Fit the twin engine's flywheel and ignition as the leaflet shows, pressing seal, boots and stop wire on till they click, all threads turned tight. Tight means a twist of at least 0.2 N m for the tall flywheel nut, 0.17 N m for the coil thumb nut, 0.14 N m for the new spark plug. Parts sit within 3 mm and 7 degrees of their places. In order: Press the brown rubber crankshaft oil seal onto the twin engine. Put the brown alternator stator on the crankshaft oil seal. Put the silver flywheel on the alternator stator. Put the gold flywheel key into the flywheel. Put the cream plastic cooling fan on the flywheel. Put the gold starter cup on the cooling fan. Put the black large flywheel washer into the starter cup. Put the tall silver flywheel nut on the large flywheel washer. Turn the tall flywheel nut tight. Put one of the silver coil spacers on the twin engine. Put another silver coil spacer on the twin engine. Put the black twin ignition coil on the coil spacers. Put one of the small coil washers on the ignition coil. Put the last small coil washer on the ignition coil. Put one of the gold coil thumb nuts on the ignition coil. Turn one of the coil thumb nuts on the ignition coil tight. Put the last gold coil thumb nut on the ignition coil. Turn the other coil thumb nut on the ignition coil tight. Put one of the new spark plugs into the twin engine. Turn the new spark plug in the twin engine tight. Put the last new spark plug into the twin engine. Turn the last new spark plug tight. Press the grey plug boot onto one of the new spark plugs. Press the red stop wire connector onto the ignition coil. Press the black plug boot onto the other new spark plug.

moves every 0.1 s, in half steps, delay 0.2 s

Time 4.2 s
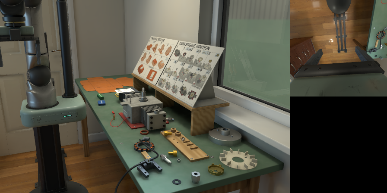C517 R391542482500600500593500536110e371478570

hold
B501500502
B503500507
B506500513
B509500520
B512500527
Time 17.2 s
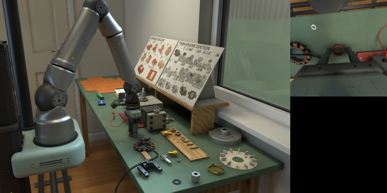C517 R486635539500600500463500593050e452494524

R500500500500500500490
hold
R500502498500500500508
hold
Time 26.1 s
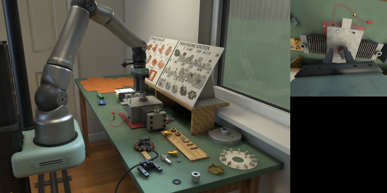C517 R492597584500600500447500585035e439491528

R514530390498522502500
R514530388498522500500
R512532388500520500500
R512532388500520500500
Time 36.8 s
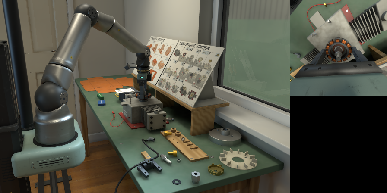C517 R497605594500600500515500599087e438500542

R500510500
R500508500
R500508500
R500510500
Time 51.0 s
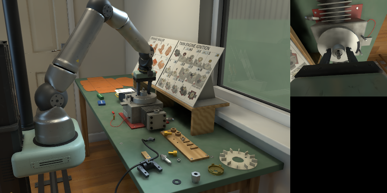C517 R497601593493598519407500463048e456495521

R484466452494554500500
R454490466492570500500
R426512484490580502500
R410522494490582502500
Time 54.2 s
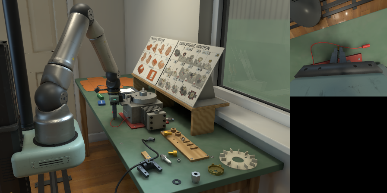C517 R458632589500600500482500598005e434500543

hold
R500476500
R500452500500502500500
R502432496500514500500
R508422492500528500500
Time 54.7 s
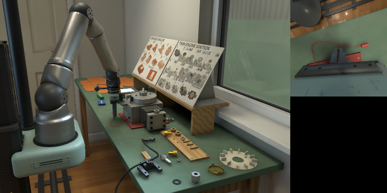C517 R458629590500600500482500598005e433499542

R516410488500548500500
R528406488500564500500
R550414494500570500500
R568428498498570502500
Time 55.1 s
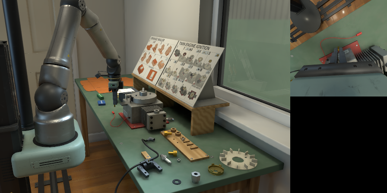C517 R461611588500600500510499599005e428491532

R584438504498570502500
R594444506500570500500e512510516
R598446506500570498500
R594450508500566498500
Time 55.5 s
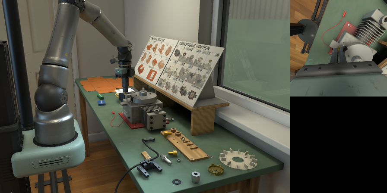C517 R477595588499600500560501580005e428488528

R584470506500558500500
R566494504500546500500
R536522502500526498500
R510538502
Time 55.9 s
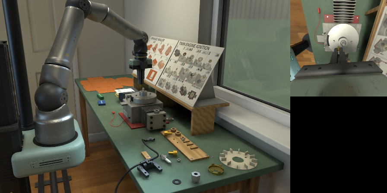C517 R496586589499600500590501544005e433492533

R500528500
R500510500500500500500
hold
hold
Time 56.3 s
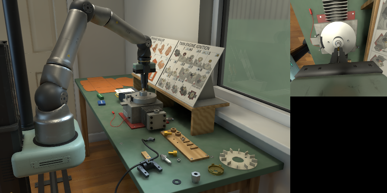C517 R499592590500600500593500537005e435495537

hold
R500502500
R500504500
R498508500
R498512500
R500512500
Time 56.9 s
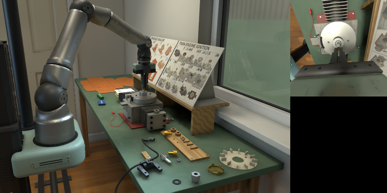C517 R499592590500600500593500537005e436496537

R500512498
R500512498
R500512498
R500512498
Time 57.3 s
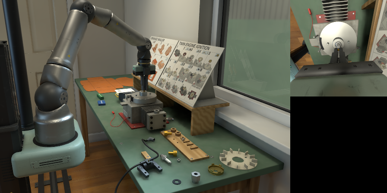C517 R499595590500600500593500537005e436496538

hold
hold
R500500498500500500510
R500500498500500500508
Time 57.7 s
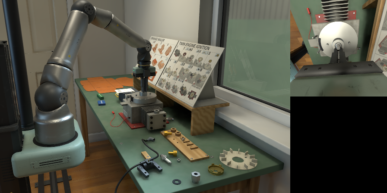C517 R499597590500600500593500537005e436497539

hold
hold
hold
R500484500
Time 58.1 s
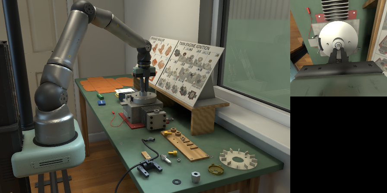C517 R499597589500600500593500537013e436497539

R502462498
R516462478
R540486448500496500500
R560508424500492500500
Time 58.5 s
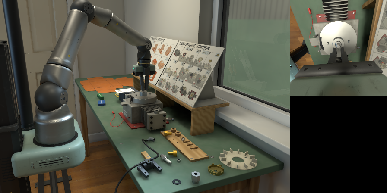C517 R499593589500600500593500537013e436496537

R568516410500492500500
R570518406500492500500
R572518406500492500500
R572520406498492500500
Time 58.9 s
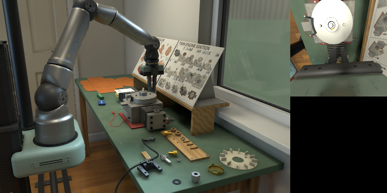C517 R511593574500600500591500541013e441494532

R572520404500492500500
R574520406500492500500
R574520406500492500500
R574522410500492500500
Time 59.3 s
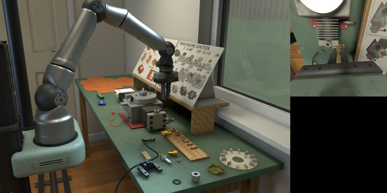C517 R527597554500600500589500546013e452495527

R574526410500492500500
R576530414500492498500
R578534416500492498500
R580534414500492500500
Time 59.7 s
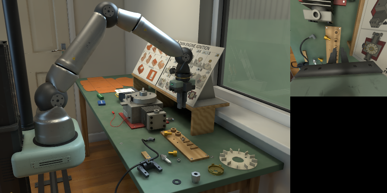C517 R543602533499600500585500552013e465500522

R580536414500492500500
R578534416500492498500
R578534416500492498500
R576536418500492500500
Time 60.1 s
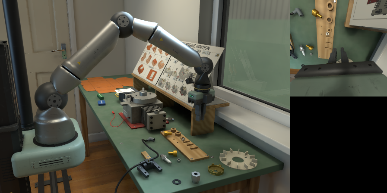C517 R561610515499600500582500557013e480510515

R574538422500492500500
R554542442500494498500
R526548472
R508536496
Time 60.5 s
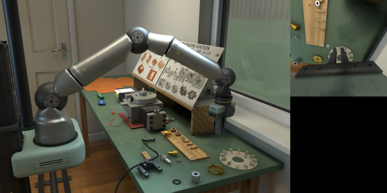C517 R578617497499600500578501562013e495525504

R500516500
Re500502508
R500498500
hold
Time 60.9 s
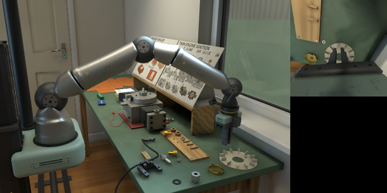C517 R581625493500600500578500563013e499531502

R500500500500500500505
R500516500
R500538502
R502548502
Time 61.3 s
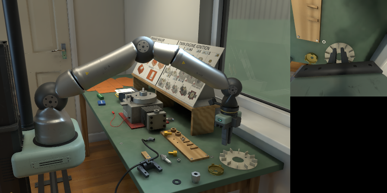C517 R581625493500600500578500563013e498531503

R500546500
R500530500
R500512500
hold
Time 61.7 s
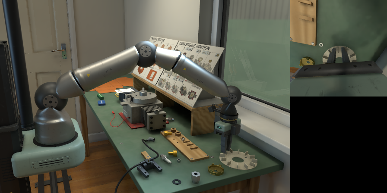C517 R582634493500600500578500563018e501536503

hold
R500500500500500500482
hold
hold
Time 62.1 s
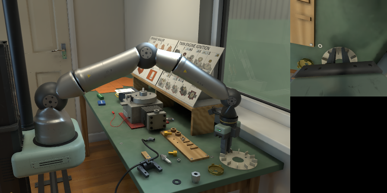C517 R582635493500600500578500563018e501537503

hold
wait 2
R500474500
R496450502
R482440514
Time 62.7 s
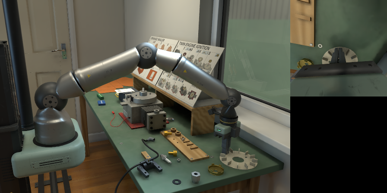C517 R582635493500600500578500563002e501537503

R464444528
R442442546
R426442558498502500500
R420442562
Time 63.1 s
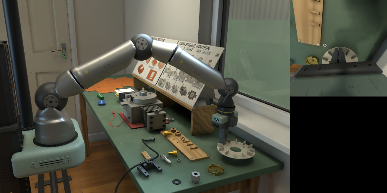C517 R578624497500600500578500563002e496527505

R418442562
R418444562
R420444564
R420444564500502502500
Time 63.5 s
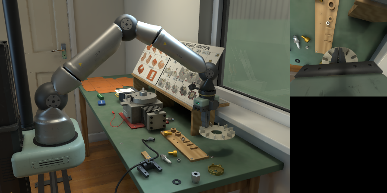C517 R560611509501600500578500563002e480510513

R420444566
R424452570
R428462578
R432472588
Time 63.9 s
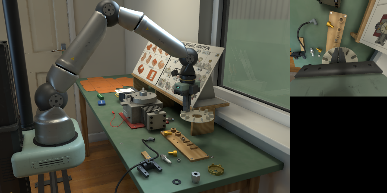C517 R543599523500600500579500562002e463497516

R436480596500502500500
R440486598
R442488600
R442488600
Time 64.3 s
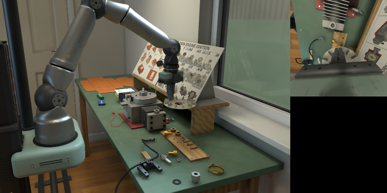C517 R527592542500600500579500561002e450491519

R442486598
R440486598e468504532
R440488600500502502500
R440488600
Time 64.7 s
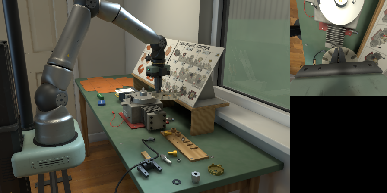C517 R514589564500600500579500561002e443491524

R440488598
R440488600
R444492598
R450506582502502500500
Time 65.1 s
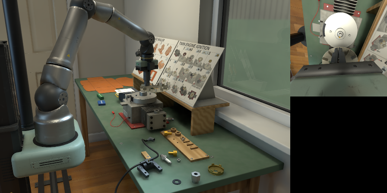C517 R500586586500600500580501560002e437493532

R460526564
R480542536
R494546512
R500530498
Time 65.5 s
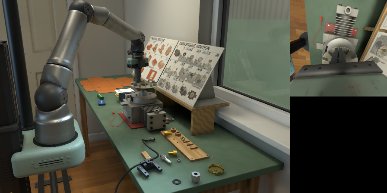C517 R489588604500600500580500559002e434497540

hold
R500500500
hold
hold
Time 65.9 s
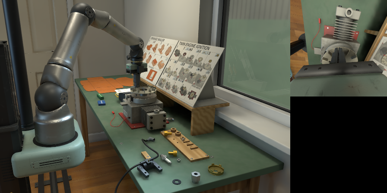C517 R489595605499600501580500559002e435499542

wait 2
R500502500498500498500
R502506500
R500508500
R500510500
R500512500
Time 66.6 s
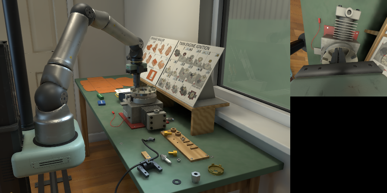C517 R489595605500600500580500559002e434500543

R500512500
R500510498
R500510500
R500512500
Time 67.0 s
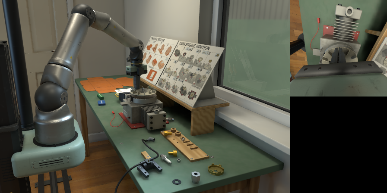C517 R489598605500600500580500559002e435500544

R500512500
R500510500
R500510500
R500508500
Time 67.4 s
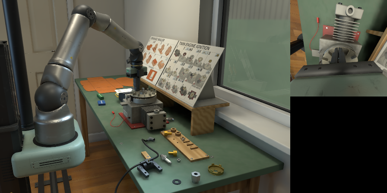C517 R489600605500600500580500559002e435501544

R500504500
hold
hold
R500502500500502500510
R500502500500502500509
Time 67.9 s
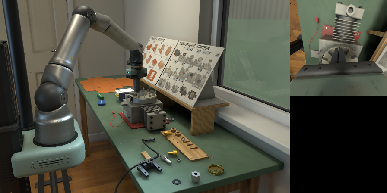C517 R489602605500600500580500560002e435502545

R500502500500500500500
hold
R500490498
R500466498
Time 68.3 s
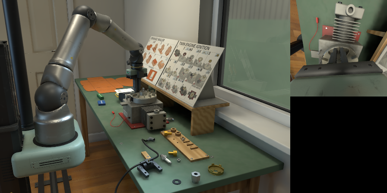C517 R489602605500600500581500559011e435502545

R498454480
R496460444500498500500
R496474412
R504484394500498500500
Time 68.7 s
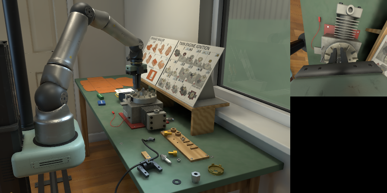C517 R488595602500600500581500559011e434499542

R516496390
R534506394500498500500
R548514398
R558520398498498502500
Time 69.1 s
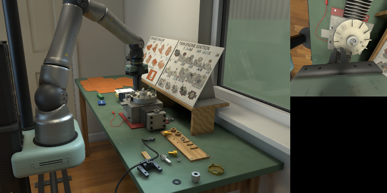C517 R491592579500600501580499561011e432489527

R562522400
R564524402500498500500
R562524402500496498500
R562522402e534506490
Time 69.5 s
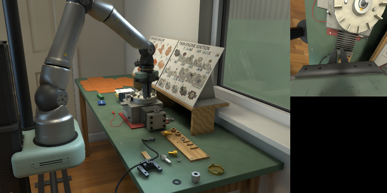C517 R504597557500600500579500562011e438487521

R560522402498498500500
R562522400
R564522400500498500500
R562524402
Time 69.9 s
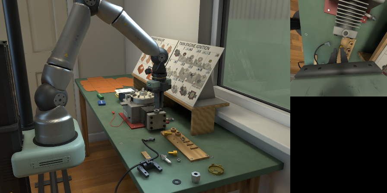C517 R518602535500600500577500563011e446489518

R562522402500498500500
R562522400
R562522400500498498500
R562522402500496498500
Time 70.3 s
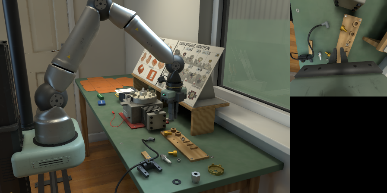C517 R532607513499600500576500565011e458493513

R562522402
R562524400500498500500
R560524402
R562522402498498498500
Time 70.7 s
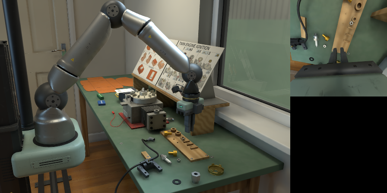C517 R546612492500600500575500566011e472499506

R562524404498498498500
R558526406500498500500
R546532424500498500500
R524542460
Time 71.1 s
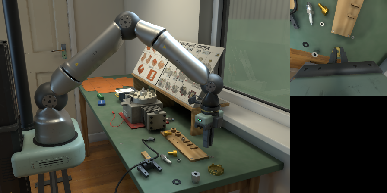C517 R559617470500600500574500567011e485509496

R508538490
R502518500
R500504500
hold
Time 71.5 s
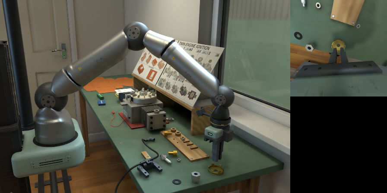C517 R564625462499600500573501568011e493518490

hold
R500500500500500500540
R500500500500500500540
R500500500500500500540
